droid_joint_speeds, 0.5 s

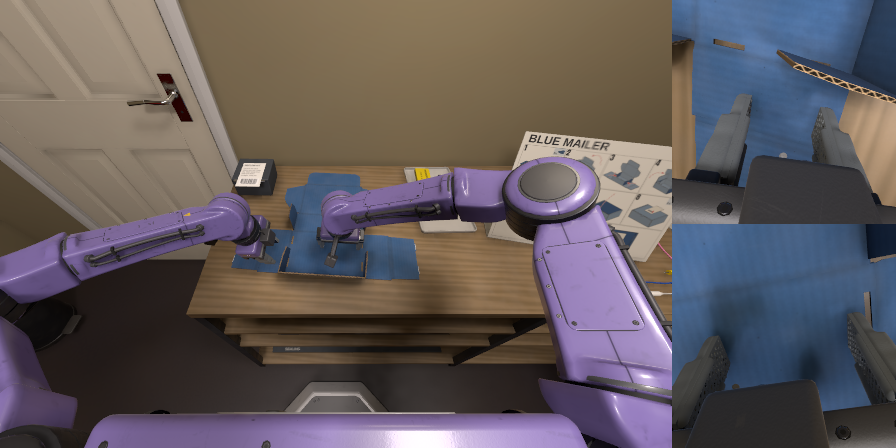R joints 103 11 56 91 -75 -67 104, 527 -12 18, 27 -2 -96, -7 -100 0, 93. L joints 84 59 82 117 -84 -76 -13, 484 176 48, 23 -18 -96, -97 7 -25, 49. Torso joints 674. Base. Head 0 52. Camera 121 1 624, 62 0 -79, 0 -100 0

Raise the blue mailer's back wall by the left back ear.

[-0.02, -0.01, -0.01, -0.01, -0.02, 0.01, 0.01, 0.01, 0.01, -0.91, 0.05, -1.32, 0.48, -0.46, -0.26, 0.00, 0.010, 0.000, 0.000, 0.000, 0.00, 0.00]
